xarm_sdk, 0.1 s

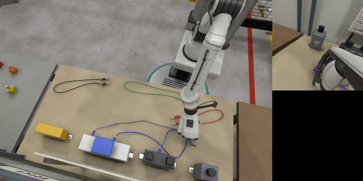R 576 138 838, -3 33 -94, 100 9 0, 0, tips 25 53 153, 26 81 155, 9 64 90, -14 61 80, -31 59 73. Base. Camera 877 -101 1875, -40 -16 -90, -35 94 -1
arm.set_servo_cartesian([575.9, 138.4, 838.0, 179.8, -19.2, 95.0])
arm.set_gripper_position(0)
arm.move_thumb(24.9, 53.0, 153.2)
arm.move_index(26.1, 80.9, 155.1)
arm.move_middle(9.3, 63.9, 90.0)
arm.move_ring(-14.2, 60.7, 80.5)
arm.move_little(-31.2, 59.2, 72.6)
base.move(0.0, 0.0, 0.0)

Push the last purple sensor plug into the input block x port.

arm.set_servo_cartesian([575.9, 138.2, 873.2, 179.9, -19.1, 95.1])
arm.move_thumb(27.9, 72.0, 144.2)
arm.move_index(30.1, 62.9, 145.1)
arm.move_middle(9.3, 63.6, 89.0)
arm.move_ring(-14.3, 61.5, 78.4)
arm.move_little(-30.6, 59.1, 72.5)
base.move(-0.1, 0.0, 0.0)
